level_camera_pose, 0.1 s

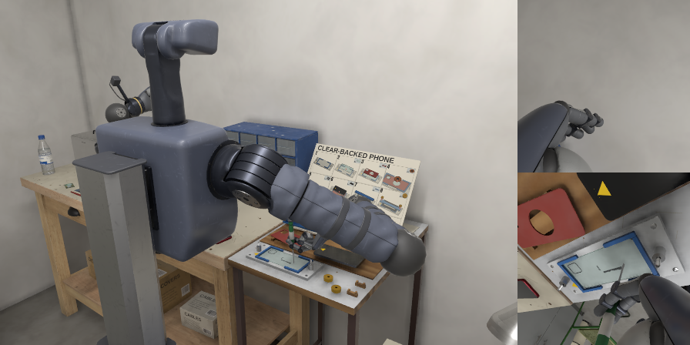R 77 574 1148, -95 -4 32, -4 100 2, 49, tips 15 13 124, 25 76 125, 4 78 125, -10 43 56, -22 41 51. L -291 174 1464, 97 -17 15, 17 14 -98, 96, tips 15 12 123, 21 -106 124, 4 -106 125, -13 -107 122, -28 -104 102. Base. Camera 701, -1 32 95, 100 4 0
R519643537405496532496600502049t500500500i500500500m500500500r500500500l500500500 L427544616597483515517514402096t500500500i500500500m500500500r500500500l500500500 B500500500

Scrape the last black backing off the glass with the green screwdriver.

R512644543405496531496600501035t501511499i498498500m502497499l500499501 L427544617597483515517514402096
